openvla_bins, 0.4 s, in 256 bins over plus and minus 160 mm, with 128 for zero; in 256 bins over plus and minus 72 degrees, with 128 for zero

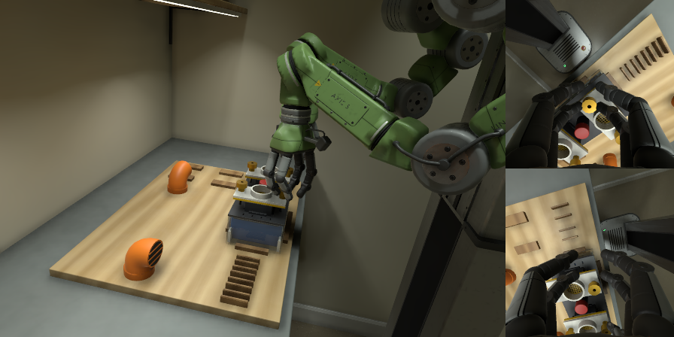R 112 -43 901, -5 88 47, 91 24 -34, 33, tips 18 -24 147, 18 24 147, -18 25 147, -18 -25 147. L 78 47 728, -5 95 32, -80 16 -58, 15, tips 18 16 147, 18 -16 146, -18 -18 147, -18 18 147. Base. Camera 473, 10 -92 -39

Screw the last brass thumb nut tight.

128 128 128 128 128 128 66 128 128 128 128 128 128 128 128 128 128 128 128 118 127 126 116 202 158 31 128 128 128 128 128 128 128 129 128 128 127 128 128 128 128
